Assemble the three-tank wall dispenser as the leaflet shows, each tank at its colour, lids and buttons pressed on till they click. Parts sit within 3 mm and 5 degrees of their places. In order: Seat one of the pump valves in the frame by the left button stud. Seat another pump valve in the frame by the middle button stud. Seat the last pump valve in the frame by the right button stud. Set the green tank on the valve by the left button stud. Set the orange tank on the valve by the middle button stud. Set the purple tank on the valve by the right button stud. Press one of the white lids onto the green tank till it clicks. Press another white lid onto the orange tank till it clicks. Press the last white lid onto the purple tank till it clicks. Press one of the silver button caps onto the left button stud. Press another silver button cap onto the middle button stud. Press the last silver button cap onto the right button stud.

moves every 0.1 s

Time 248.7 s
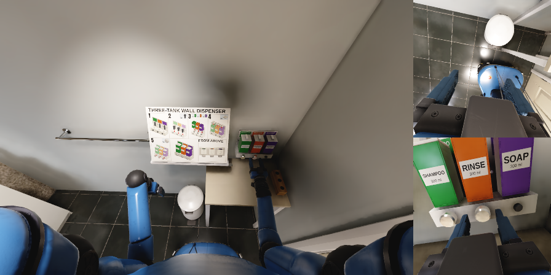C547 R581692382503501600600497497053e558654255 L428691324501599510600500497094e448655244

R497503492497497485500
R495504495497496483500
R493506496497496483500
R492505496497495483500
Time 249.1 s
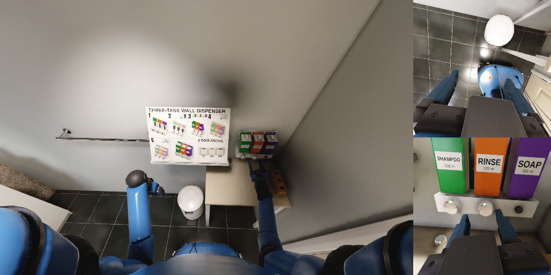C547 R579694379499506600596473503053e558655252 L428691324501599510600500497094e448655244

R492505496497494483500
R493505497497494483500
R493506497497493483500
R493506498498493483500
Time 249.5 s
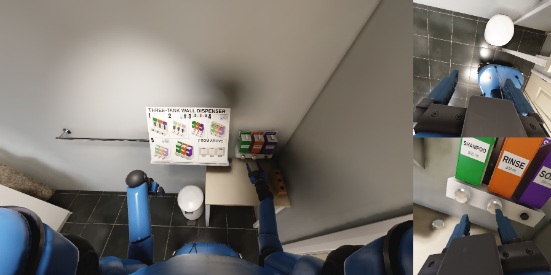C547 R575696378491512599585449514053e557655251 L428691324501599510600500497094e448655244

R493506499498493483500
R493506499498493483500
R494506498498493484500
R494506498498493484500
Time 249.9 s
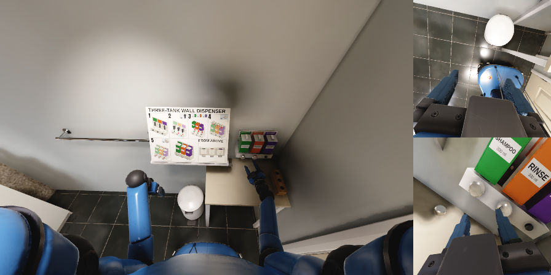C547 R572699377484518597567429524053e558655251 L428691324501599510600500497094e448655244

R493506499498494483500
R493506500498494483500
R494506500498493483500
R494506500498493484500
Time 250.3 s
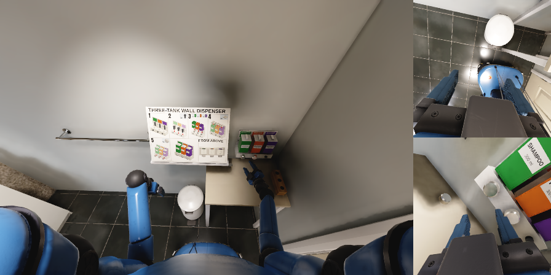C547 R569702377480525595543416532053e558655252 L428691324501599510600500497094e448655244

R494506500498493484500
R494505500498493483500
R493505500497493483500
R493506500497493483500
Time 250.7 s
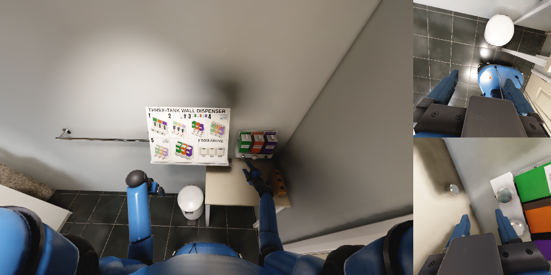C547 R567705377478534591517409538053e557655252 L428691324501599510600500497094e448655244

R494507500498493483500
R494506501498494484500
R493506501498494484500
R493506501497493483500
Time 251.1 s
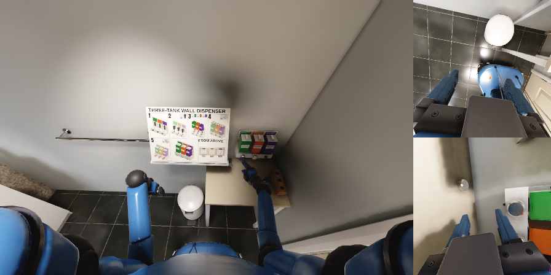C547 R564707377479543588489410541053e557655253 L428691324501599510600500497094e448655244

R493507501497493483500
R493507502498494483500
R492507502498494484500
R492506502497493484500
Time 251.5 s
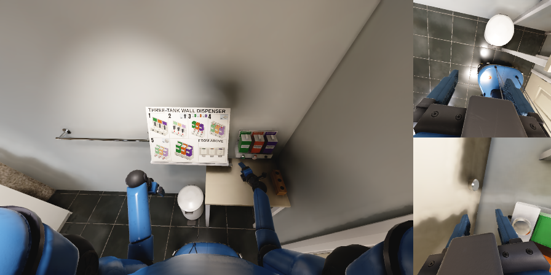C547 R560711378482551584462418542053e557655254 L428691324501599510600500497094e448655244

R492506502497493483500
R492507503497494483500
R491507503497494483500
R491507503498493483500
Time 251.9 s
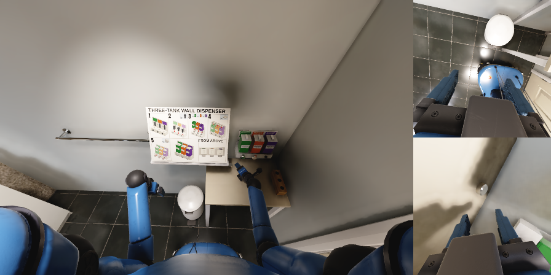C547 R557714379489559580438433540053e556654256 L428691324501599510600500497094e448655244

R491507503498493483500
R492507504497494484500
R491507504497494484500
R490507504497493483500
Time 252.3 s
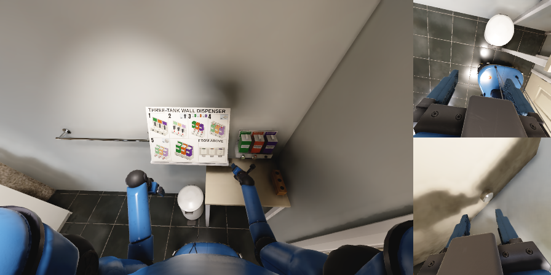C547 R553717381496564577419453535053e555654260 L428691324501599510600500497094e448655244

R490507504497493483500
R491507505497494483500
R491507505497494483500
R490506506498494484500
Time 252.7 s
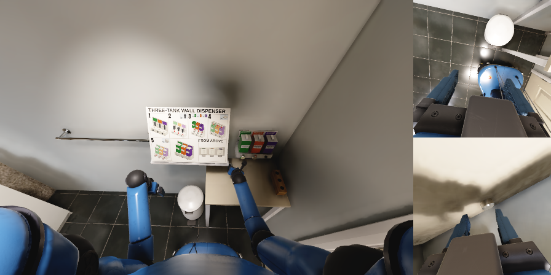C547 R548720383506567574406478528053e553653265 L428691324501599510600500497094e448655244

R491506505498495485500
R493505505498495487500
R495504503498496491500
R497502502499498494500
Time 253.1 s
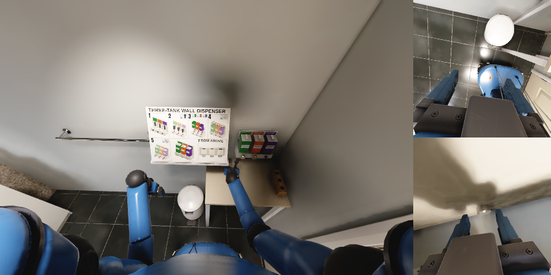C547 R545723385514567573402497521053e550651270 L428692324501599510600500497094e448655244

R498501501
hold
hold
hold
R502504507
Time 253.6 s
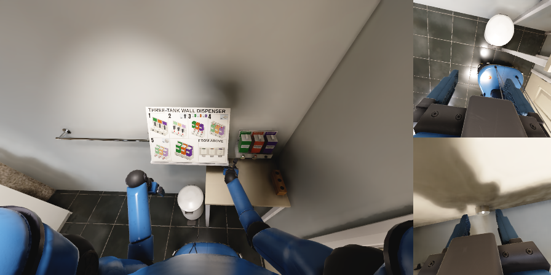C547 R545723386515567573402500520053e550651271 L428691324501599510600500497094e448655244

R504508515
R504508518
R503508517499500500500
R502504510
